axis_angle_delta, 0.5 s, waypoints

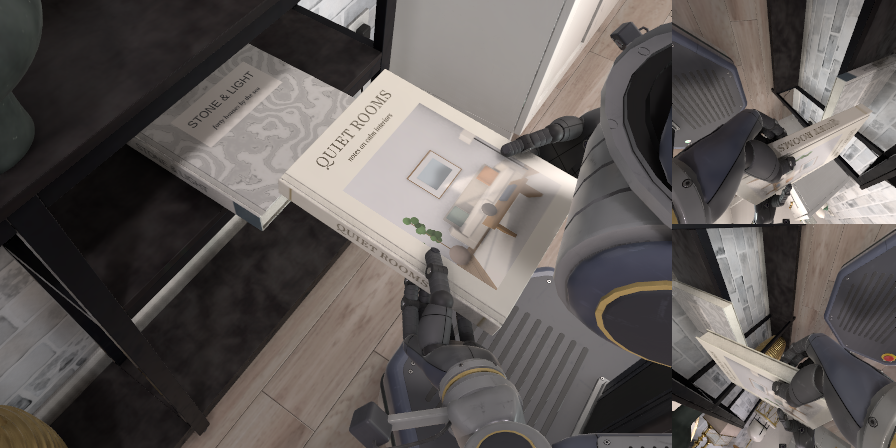R 221 -56 665, 55 82 14, 25 0 -97, 21, tips 15 30 124, 21 67 125, 4 65 125, -13 63 121, -27 61 109. L 218 126 665, 56 -81 14, -25 0 97, 21, tips 16 -31 124, 21 -68 126, 4 -66 125, -12 -64 121, -27 -63 108. Camera 131 413 1189, 32 -44 -84, -81 -59 0

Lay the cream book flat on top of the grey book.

right position: 5.8 0.5 0.0; rotation: -0.10 -0.99 -0.13 0.5; gripper: 0.6; thumb: -0.7 3.3 -1.6; index: -0.1 -2.3 -0.8; middle: 0.0 -1.2 -0.4; ring: 0.1 -0.4 -0.1; little: 0.0 0.0 0.0
left position: 6.4 -0.3 0.0; rotation: -0.14 -0.99 -0.07 0.6; gripper: 0.6; thumb: -0.7 -3.2 -1.6; index: -0.1 2.6 -0.9; middle: 0.1 1.1 -0.4; ring: 0.0 0.4 -0.1; little: 0.0 0.0 0.0
